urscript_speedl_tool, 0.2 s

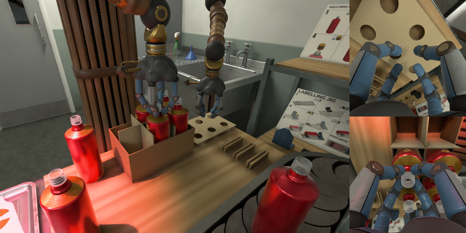R -54 280 550, -1 100 0, 15 0 99, 22, tips 0 -21 178, 22 0 178, 1 21 178, -20 -1 177. L 167 412 781, 0 100 0, -59 0 81, 42, tips 0 30 179, 30 0 179, 0 -31 179, -31 0 179. Base. Camera 519, 1 49 87, 100 -1 0

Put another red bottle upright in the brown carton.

speedl(in_tool([-0.001, -0.002, 0.003, 0.00, 0.00, 0.00]), a=5) # right
rq_move(223) # right
set_thumb([0.000, -0.008, -0.002]) # right
set_index([0.008, 0.000, -0.002]) # right
set_middle([0.001, 0.010, -0.002]) # right
set_ring([-0.010, -0.002, -0.002]) # right
speedl(in_tool([0.000, 0.000, 0.000, 0.00, 0.00, 0.00]), a=5) # left
rq_move(200) # left
set_thumb([0.000, 0.000, 0.000]) # left
set_index([0.000, 0.000, 0.000]) # left
set_middle([0.000, 0.000, 0.000]) # left
set_ring([0.000, 0.000, 0.000]) # left
set_base([0.000, 0.000, 0.00])
